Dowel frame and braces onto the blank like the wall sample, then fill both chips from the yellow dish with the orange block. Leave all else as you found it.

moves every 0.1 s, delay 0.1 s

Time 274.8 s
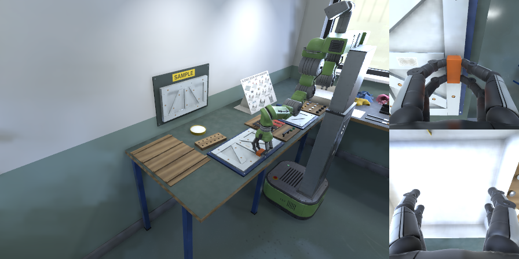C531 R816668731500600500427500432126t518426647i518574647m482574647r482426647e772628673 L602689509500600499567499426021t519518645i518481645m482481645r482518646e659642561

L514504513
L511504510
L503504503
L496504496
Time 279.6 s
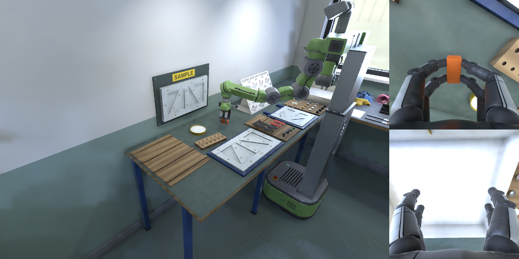C531 R816668732500600500427500432126t518426647i518574647m482574647r482426647e772628673 L557685600501600499452500412021t518518645i518481645m482481645r482518646e632632590

L491526521501508501500
L496521510
L499514503
L500507500
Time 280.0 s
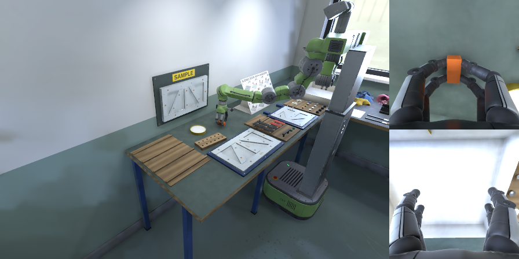C531 R816668731500600500427500432126t518426647i518574647m482574647r482426647e772628673 L554694606500600500446500416021t518518645i518481645m482481645r482518646e630635592

L500503499
L501502498
hold
hold
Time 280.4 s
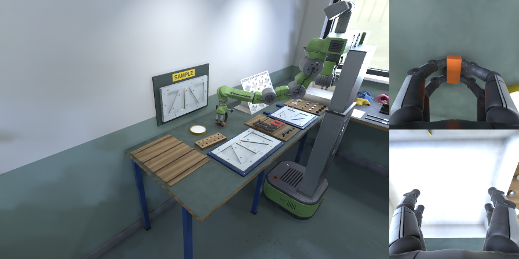C531 R816668732500600500427500432126t518426647i518574647m482574647r482426647e772628673 L554694606500600500446500416021t518518645i518481645m482481645r482518646e630635592

L500500499
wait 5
L500499499
hold
Li500533483m500533482r500467483
Lt500489496i500517494m500517494r500483494
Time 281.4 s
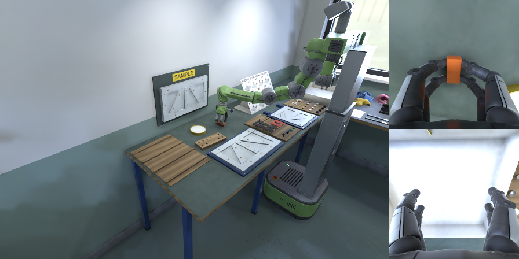C531 R816668731500600500427500432126t518426647i518574647m482574647r482426647e772628673 L554694606500600500446500416021t518518645i518481645m482481645r482518646e630635592

L501500500t500501500i500501500m500501500r500499500
Li500499500m500499500r500501500
Lt500501500i500499500m500499500r500501500
Lt500501500i500499500m500499500r500501500
Lt500502500i500498500m500498500r500502500
Lt500510500i500490500m500490500r500511500
